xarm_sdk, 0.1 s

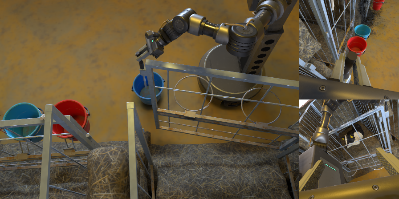R 314 -91 1566, 2 91 -41, 94 -15 -30, 110. L 703 446 1352, 78 22 -58, 14 -97 -18, 18. Camera 615 1138 2560, 4 -37 -93, -100 6 -7
right.set_servo_cartesian([314.0, -91.1, 1565.7, -144.3, -59.4, 49.1])
right.set_gripper_position(850)
left.set_servo_cartesian([702.7, 445.8, 1351.9, -162.5, -52.7, -5.8])
left.set_gripper_position(137)

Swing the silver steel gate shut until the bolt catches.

right.set_servo_cartesian([313.8, -91.0, 1565.7, -144.3, -59.4, 49.1])
left.set_servo_cartesian([706.0, 458.9, 1376.3, -164.1, -53.3, -3.8])
left.set_gripper_position(0)
